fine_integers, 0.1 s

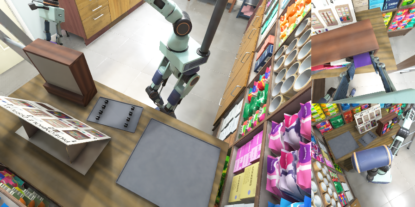R 709 -204 1111, 38 28 -88, 60 -80 0, 52. Base. Camera 669 684 1656, -35 -46 -82, -85 52 7
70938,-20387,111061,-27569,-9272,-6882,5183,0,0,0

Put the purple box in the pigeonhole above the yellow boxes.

70938,-20389,111000,-27581,-9281,-6864,6683,1,-9,-1
